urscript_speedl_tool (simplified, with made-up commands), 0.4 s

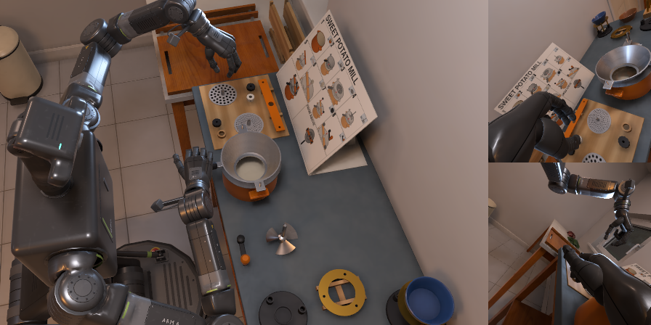R -128 1119 641, 5 89 46, -13 -45 89, 0, tips 65 95 80, 22 72 102, 5 74 108, -13 69 102, -31 63 89. L -52 967 896, 8 100 -3, -94 9 33, 24, tips 15 -27 124, 23 -67 126, 6 -67 125, -10 -40 66, -21 -39 60. Base. Camera 1182, 1 86 52, 100 -1 0

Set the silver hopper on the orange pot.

right: speedl(in_tool([0.000, 0.029, -0.057, 0.00, 0.00, 0.00]), a=5)
right: rq_move(255)
right: set_thumb([0.000, 0.000, 0.000])
right: set_index([0.000, 0.000, 0.000])
right: set_middle([0.000, 0.009, 0.003])
right: set_ring([-0.002, 0.003, 0.001])
right: set_little([0.000, 0.000, 0.000])
left: speedl(in_tool([-0.107, 0.073, 0.189, 0.01, -0.05, -0.46]), a=5)
left: rq_move(190)
left: set_thumb([0.000, 0.000, 0.000])
left: set_index([0.000, 0.000, 0.000])
left: set_middle([0.000, 0.000, 0.000])
left: set_ring([0.000, 0.000, 0.000])
left: set_little([0.000, 0.000, 0.000])
set_base([0.000, 0.000, 0.000])
